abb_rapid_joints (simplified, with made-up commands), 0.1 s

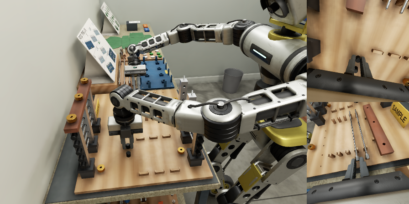R joints 75 52 -93 54 -42 76 -101, 518 -304 891, 0 71 -71, 100 0 0, 12. L joints 79 9 -85 50 -100 85 -49, 571 75 883, 0 0 -100, -100 0 0, 16. Torso joints 421. Base. Camera 538 584 1419, -10 -82 -57, -99 12 -1
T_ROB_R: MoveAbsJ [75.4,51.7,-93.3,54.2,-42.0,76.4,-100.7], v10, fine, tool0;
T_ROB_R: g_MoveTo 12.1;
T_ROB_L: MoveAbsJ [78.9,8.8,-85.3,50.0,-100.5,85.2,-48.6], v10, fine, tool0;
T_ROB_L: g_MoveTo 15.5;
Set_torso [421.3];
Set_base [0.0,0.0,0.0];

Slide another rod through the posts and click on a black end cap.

T_ROB_R: g_MoveTo 0.0;
T_ROB_L: g_MoveTo 0.0;
